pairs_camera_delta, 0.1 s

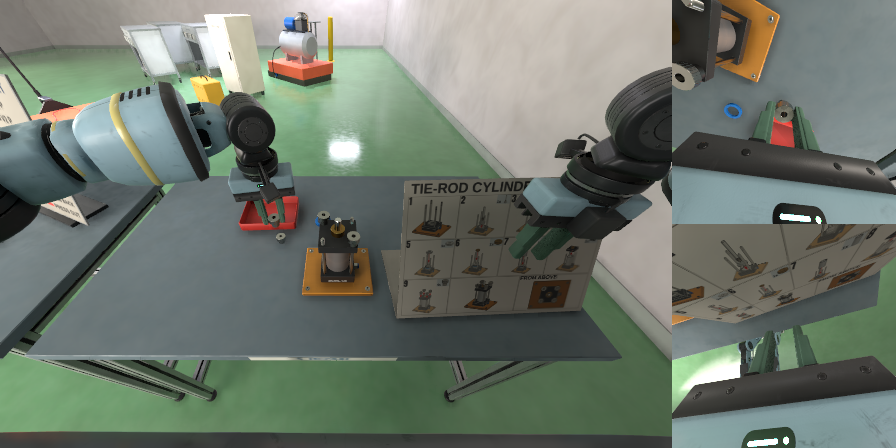R 311 42 360, -1 70 71, 100 6 -4, 26. L -138 -15 498, -1 67 74, -98 14 -14, 25. Base. Head 0 45. Camera 504, 0 -71 -71

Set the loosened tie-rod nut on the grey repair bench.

R: position x=+0 y=+0 z=+0 | L: position x=-42 y=+31 z=+19 rotation rx=-0.5 ry=+17.0 rz=+17.6 grip=-7 | base forward=+0 left=+0 turn_left=+0.0
